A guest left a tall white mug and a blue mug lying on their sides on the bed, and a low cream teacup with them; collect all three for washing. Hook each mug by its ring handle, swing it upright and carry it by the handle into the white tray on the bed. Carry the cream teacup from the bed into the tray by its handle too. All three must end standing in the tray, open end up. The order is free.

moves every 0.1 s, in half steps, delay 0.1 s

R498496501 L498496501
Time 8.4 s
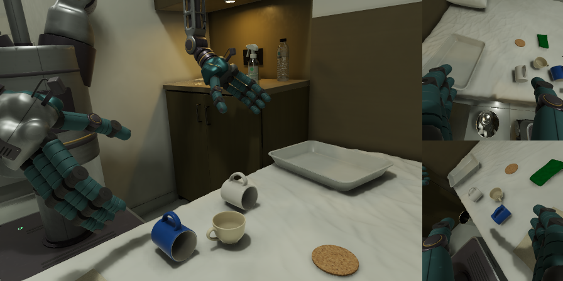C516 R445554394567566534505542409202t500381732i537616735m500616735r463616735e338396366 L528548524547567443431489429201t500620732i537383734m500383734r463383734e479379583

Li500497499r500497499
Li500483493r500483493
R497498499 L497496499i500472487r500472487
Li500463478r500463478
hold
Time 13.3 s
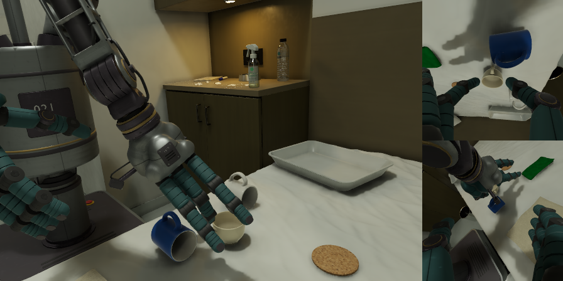C516 R425549384567566534505542409202t500381732i537616735m500616735r463616735e326387367 L488587406540590516450507586067t500550732i537342712m500454734r463336707e405412423

L501498502i500496496
Li500496496
Li500496496
Li500496497
R500494504 L500496504
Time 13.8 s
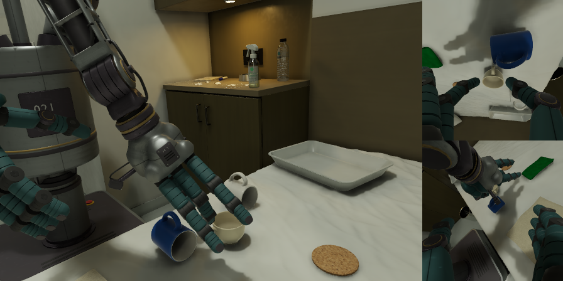C516 R425549384567566534505542409202t500381732i537616735m500616735r463616735e326387367 L488587406540590515451508587067t500550732i537346715m500454734r463336707e404412423

L501494506
Li500494494
L501496502i500494494
Li500494494
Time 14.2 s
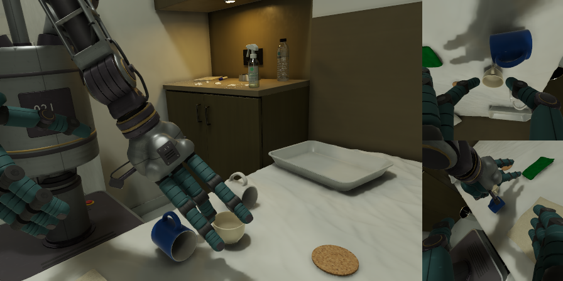C516 R425548384567566534505542409202t500381732i537616735m500616735r463616735e326387368 L488587406540590515450508587067t500550732i537342712m500454734r463336707e404412423

L501500502t500497500m500502500
L502508503500502500500t500492500i500492493m500508500
L505518504t500488500m500511500
L508530505t500488500m500511500
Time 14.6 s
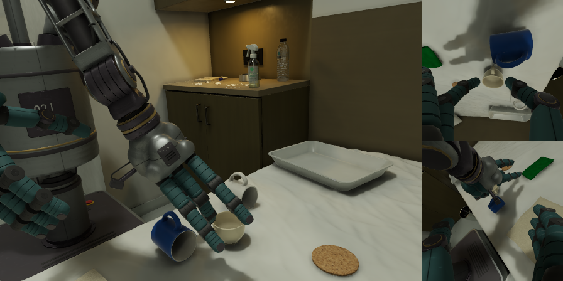C516 R425548384567566534505542409202t500381732i537616735m500616735r463616735e326387368 L488588406540590515451508587063t500547732i537342713m500456734r463336707e405412423

L510538505500502500500t500488500i500496496m500511500
L511538507t500499500m500502500
L510534505t500493498i500501500m500511497r500505505
L510528505t500497500i500496496m500503500r500499500
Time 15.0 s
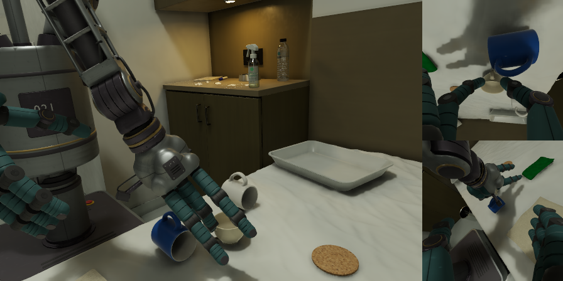C516 R425548384567566534505542409202t500381732i537616735m500616735r463616735e326387368 L490595407540590515452507587039t500535732i537339709m500468734r463336707e407420422

L509526506m500503501r500499499
L509524504t500497501m500500502
L510524505t500497499i500495495m500506498r500500499
L509522506t500489497i500501500m500517494r500503503
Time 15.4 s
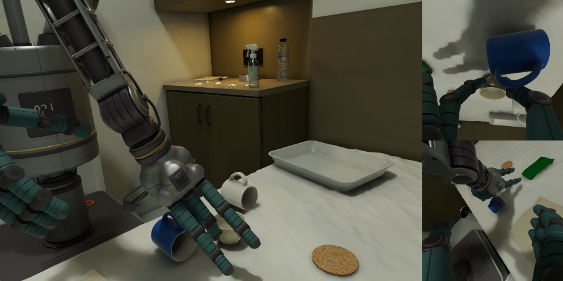C516 R425548384567566534505542409202t500381732i537616735m500616735r463616735e326387368 L492602408540590515452507587031t500532732i537341711m500472735r463338709e409426421

L508516505t500499500i500495495m500502500r500496497
L504506502t500496499i500496496m500505499r500498498
Lt500504502i500487489m500491504r500495495
Lr500496496
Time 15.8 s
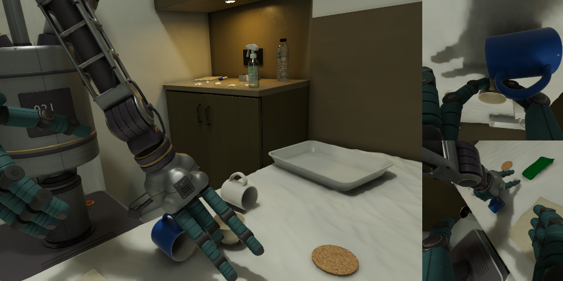C516 R425548384567566534505542409202t500381732i537616735m500616735r463616735e326387368 L494607409540590515452507587018t500526730i537345715m500480732r463339710e411430421

Lt500501501i500492493m500498502r500494495
Lt500496501i500497497m500504501
Lm500505500
Lt500496500m500505500
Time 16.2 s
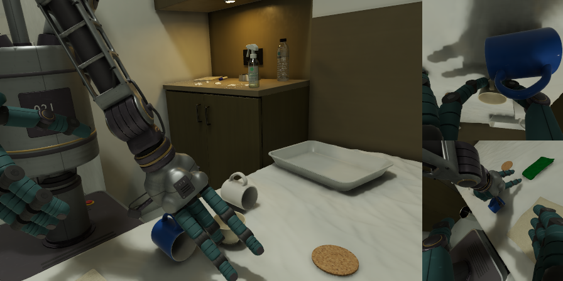C516 R425548384567566534505542409202t500381732i537616735m500616735r463616735e326387368 L494606409540590514452508587022t500528732i537338709m500477735r463337708e410430421

Lt500495500m500506500
Lt500495500
Lt500495500m500506500
Lt500495500m500506500
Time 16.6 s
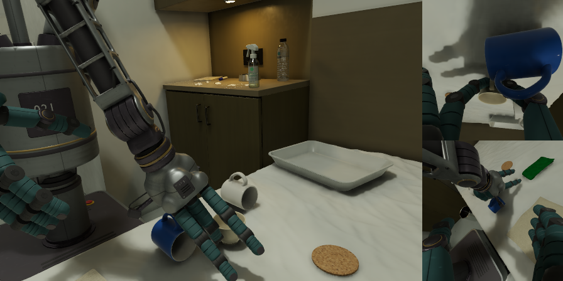C516 R425548384567566534505542409202t500381732i537616735m500616735r463616735e326387368 L494606409540590514452508587010t500522732i537340711m500483735r463336707e410430421

Lt500495500m500506500
Lt500499500m500501499
Lt500495498i500498498m500509496r500502502
Lt500491495i500503502m500516492r500507506
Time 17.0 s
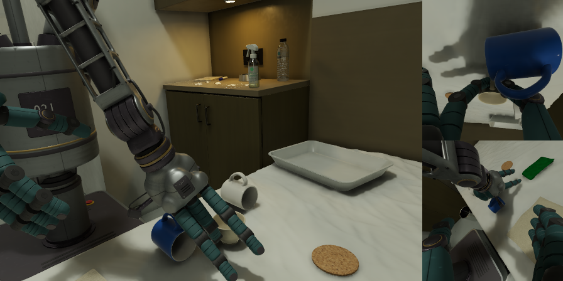C516 R425548384567566534505542409202t500381732i537616735m500616735r463616735e326387368 L494606409540590514452508587003t500518732i537340711m500487736r463336707e410430421

Lt500487494i500508506m500522490r500510509
Lt500489495i500510508m500515493r500511509
Lt500493497i500507505m500510496r500510508
Li500504502r500510508
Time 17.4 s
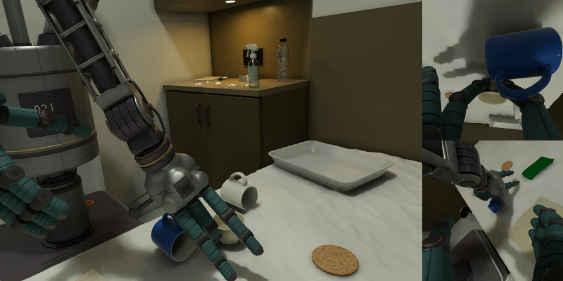C516 R425548384567566534505542409202t500381732i537616735m500616735r463616735e326387368 L494607409540590515452507587000t500516731i537353721m500491733r463345715e410430421

Li500503502r500511507
Li500506504r500507505
Li500508505
Li500504503r500497498
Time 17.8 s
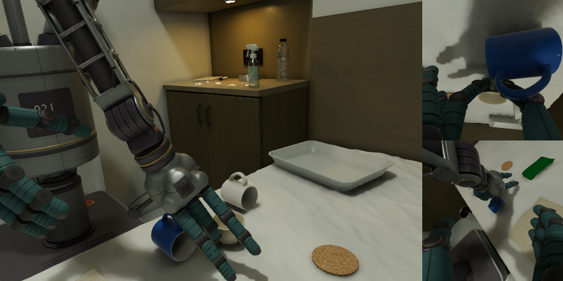C516 R425548384567566534505542409202t500381732i537616735m500616735r463616735e326387368 L494607409540590515452508587000t500516731i537357724m500491734r463361726e410430421

hold
Li500500499
L498498501i500498498
hold
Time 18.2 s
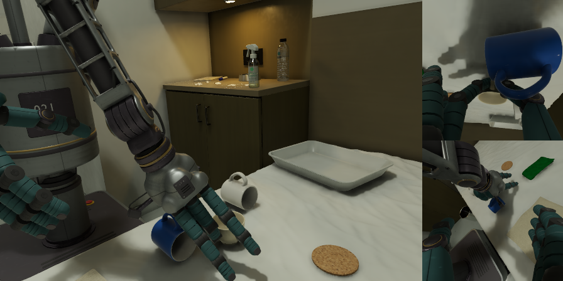C516 R425548384567566534505542409202t500381732i537616735m500616735r463616735e326387368 L494606409541590514452508587000t500516731i537362727m500491734r463361726e410430421

hold
L500494500
L498492501
hold
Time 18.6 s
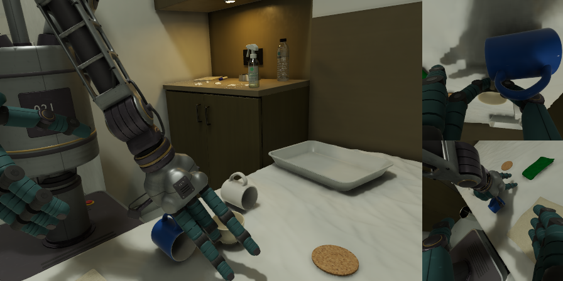C516 R425548384567566534505542409202t500381732i537616735m500616735r463616735e326387368 L494606408541590515452508587000t500516731i537367730m500491734r463361726e410430421

hold
hold
L501490502
L501484502
L500474500t500492497m500511495
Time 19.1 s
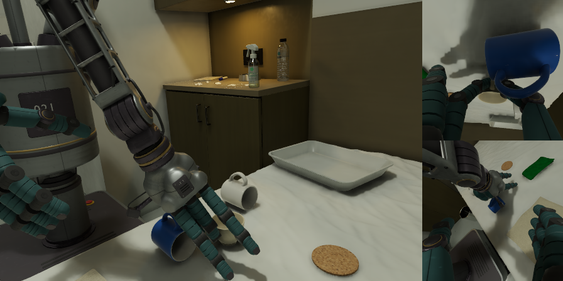C516 R425548384567566534505542409202t500381732i537616735m500616735r463616735e326387368 L493606408540590514452508587000t500516731i537367730m500491734r463361726e410429421

L500466500t500493497m500510496
L503452501t500492497m500511495
L502446503
L501454502t500490496m500514494
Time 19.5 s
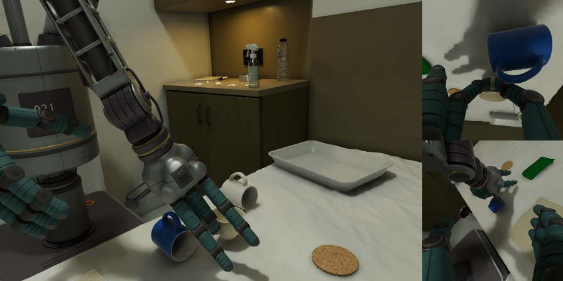C516 R425548384567566534505542409202t500381732i537616735m500616735r463616735e326387368 L493601408540590514452508587000t500516731i537367730m500491734r463361726e410423422

L499470503t500488495m500517492
L501484502t500486494m500520491
Lt500485493m500523489
Lt500483492m500525487
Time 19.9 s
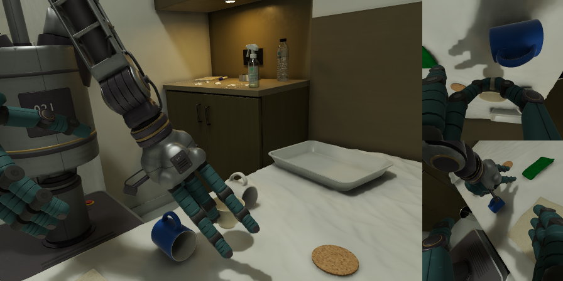C516 R425548384567566534505542409202t500381732i537616735m500616735r463616735e326387367 L494593408540590514452508587000t500515731i537367730m500491734r463361726e410417423

hold
Lm500525488
L504486507
L510474513
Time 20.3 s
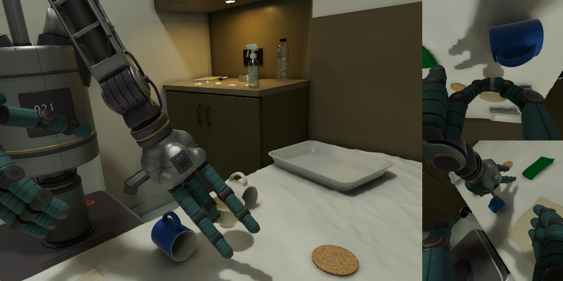C516 R425548384567566534505542409202t500381732i537616735m500616735r463616735e326387368 L494593408540590514452507587000t500515731i537367730m500491733r463361726e410417423

L523454526501498497500
L534442540502496499500
L548438555500494500500
L561442566502494499500
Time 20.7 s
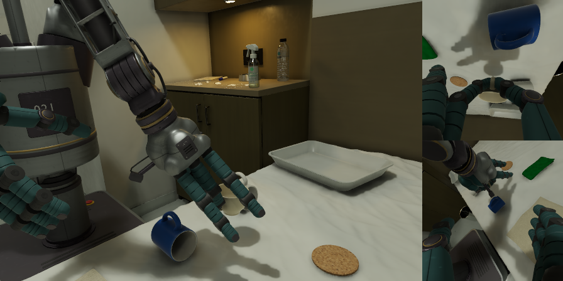C516 R425548384567566534505542409202t500381732i537616735m500616735r463616735e326387368 L498585413541590515451508587000t500515731i537367730m500491733r463361726e411410425

R502496503 L567454576502492499500
L570466579502492499500
L573478582502492499500
L573484582503492498500
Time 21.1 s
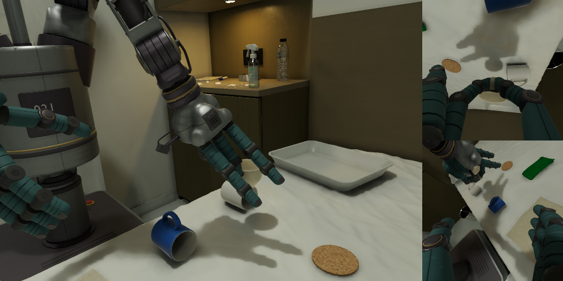C516 R426548385567566534505542409202t500381732i537616735m500616735r463616735e326387368 L511575428540590516447508585000t500515731i537367730m500491733r463361726e422400431

L572494583503492498500
L571500581501492497500
R498498501 L573506582501492497500
L572508583501492497500
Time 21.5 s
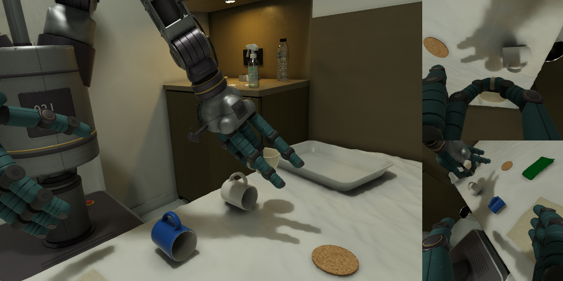C516 R426548385567566534505542409202t500381732i537616735m500616735r463616735e326387368 L527574445540590520443508582000t500515731i537367730m500491733r463361726e436400437

L572510583501492497500
L571508581501492497500
R499496503 L571506581501492497500
L571506581500494496500
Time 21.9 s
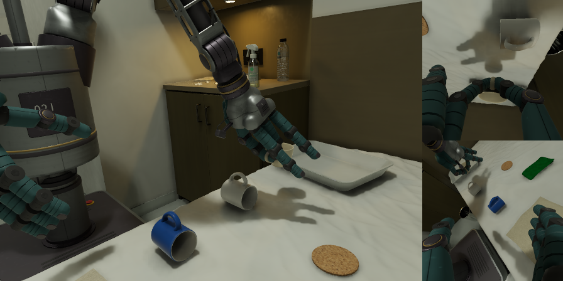C516 R426548384567566534505542409202t500381732i537616735m500616735r463616735e326387367 L540577461539589522438507578000t500515731i537367730m500491733r463361726e450404444

L572508580500494496500
L571508581501494497500
L571508581501492497500
L569508582501492497500
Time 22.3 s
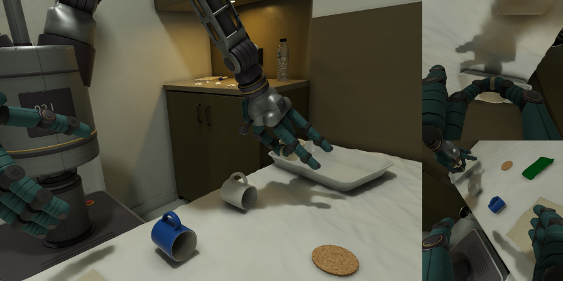C516 R426548385567566534505542409202t500381732i537616735m500616735r463616735e326387368 L556580478539589525434508575000t500515731i537367730m500491733r463361726e464408454

L571508581500494496500
L571506581500494496500
L571506581500494496500
L571506581500494496500
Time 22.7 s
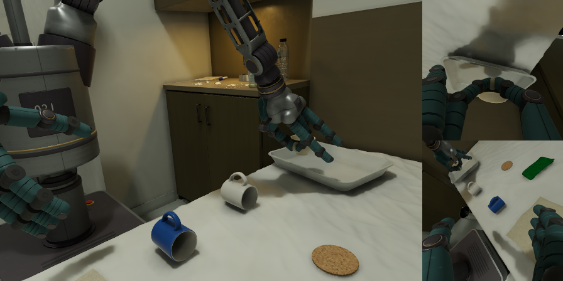C516 R426548385566566534505542409202t500381732i537616735m500616735r463616735e326387368 L573583498538588528430507571000t500515731i537367730m500492733r463361726e478413466

L570506579498494497500
L570506579498494497500
L571506581500494496500
L568512578500494496500
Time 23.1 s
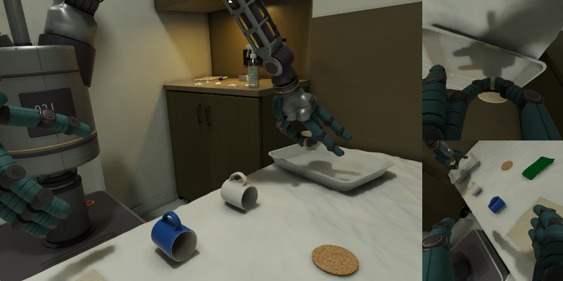C516 R426548385566566534505542409202t500381732i537616735m500616735r463616735e326387368 L588585515537588531426507567000t500515731i537367730m500492733r463361726e489419481

L561526569500496496500
L548544555500496496500
L527552533
L510548513
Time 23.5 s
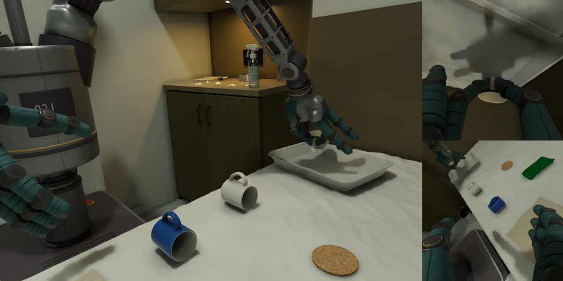C516 R426548385566567534505542409202t500381732i537616735m500616735r463616735e326387368 L601592530535588533423507563000t500515731i537367730m500492733r463361726e497431496

L499534498
L495522496
L496510498
hold
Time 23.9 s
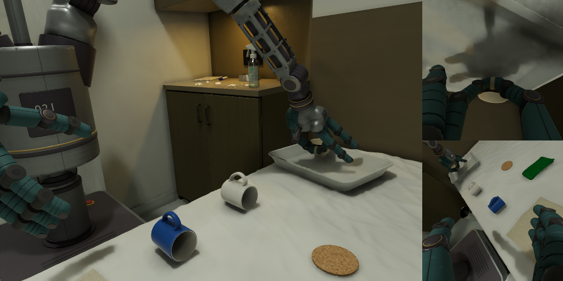C516 R426548385566566534505542409202t500381732i537616735m500616735r463616735e326387368 L603601532536587533423508563000t500515731i537367730m500492733r463361726e498440497

hold
L496494498499500498500
hold
hold
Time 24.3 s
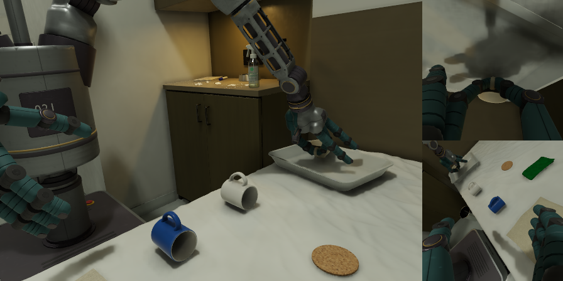C516 R426548385566566534505542409202t500381732i537616735m500616735r463616735e326387367 L603602532537587533423509563000t500515731i537367730m500492733r463361726e498441497

hold
hold
L499492498
hold
hold
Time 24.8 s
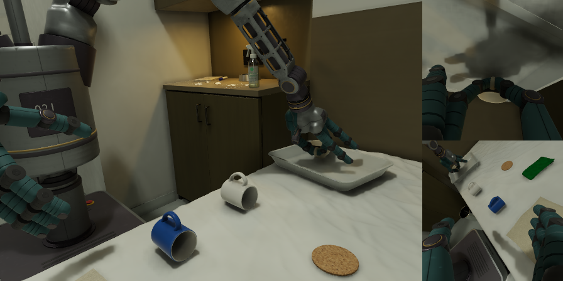C516 R426548385566566534505542409202t500381732i537616735m500616735r463616735e326387367 L603602532537587532423509563000t500515731i537367730m500492733r463361726e498441497

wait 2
L497496499500500500500
L498498501497500502500
L497500502494500501500
L498500504494500501500
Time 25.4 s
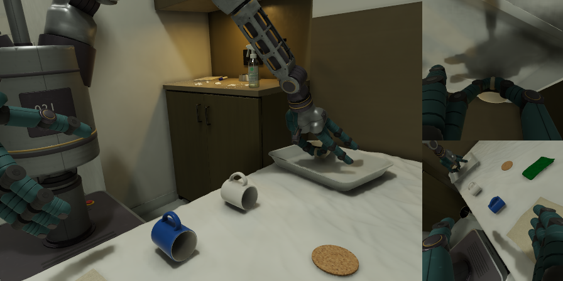C516 R426548385566566534505542409202t500381732i537616735m500616735r463616735e326387367 L603602532536588531423509563000t500515731i537367730m500492733r463361726e499441498

L497502499
L501502502497500499500
L498506501
L498506501
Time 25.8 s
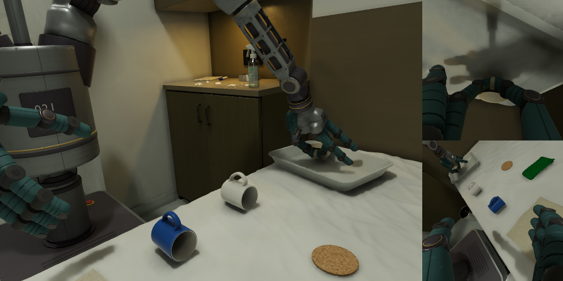C516 R426548385566566534505542409202t500381732i537616735m500616735r463616735e326387367 L603604532535589529423510563000t500515731i537367730m500492733r463361726e500441502

L499504498
L497504499
L497492499
hold
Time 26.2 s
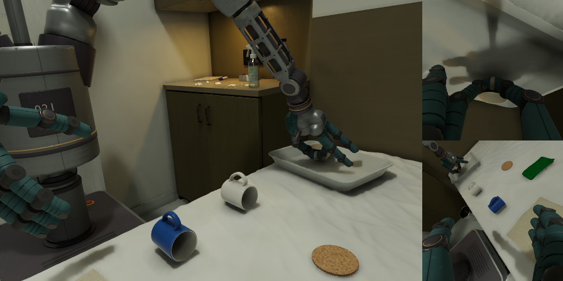C516 R426548385566566534505542409202t500381732i537616735m500616735r463616735e326387367 L603606532536589529423511563000t500515730i537367730m500492733r463361726e500443502

hold
L498496501
hold
hold
L497496499t500489495i500494497m500516493r500498499
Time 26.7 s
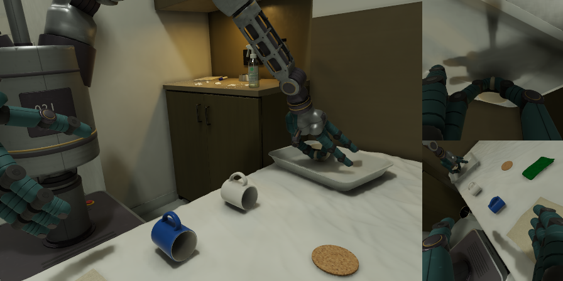C516 R426548385566566534505542409202t500381732i537616735m500616735r463616735e326387367 L603605532536589528423511563000t500515730i537367730m500492733r463361726e500442502

L497498499t500497499i500498499m500504499r500499500
Lt500501500i500501500m500499500
L498498501t500502500i500503502m500499500r500501501
L498500501m500498499
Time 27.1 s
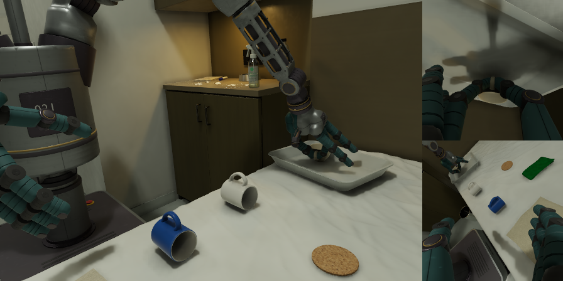C516 R426548385566566534505542409202t500381732i537616735m500616735r463616735e326387367 L603605532536589528423511563000t500516731i537365729m500490734r463363728e500442502

L498500501t500503500i500503502m500498500
L498500501t500509501i500488492m500490500r500488492
Lt500517501i500487491m500482500r500488491
Lt500519501i500478485m500480500r500480485
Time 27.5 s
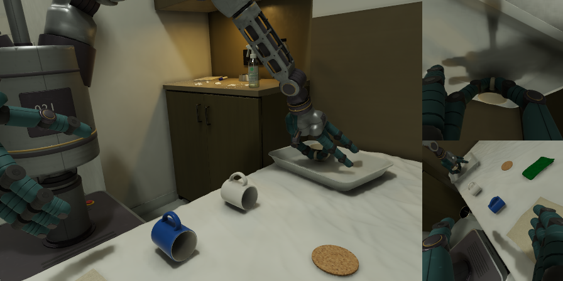C516 R426548385566566534505542409202t500381732i537616735m500616735r463616735e326387367 L603606532536589529423511563008t500521731i537363728m500484734r463357723e500443502

Lt500510501i500484488m500490501r500486489
L497492499t500501500i500486490m500498501r500488491
L493482497t500496500i500485487r500493494
L488470491i500485488m500502500r500494495
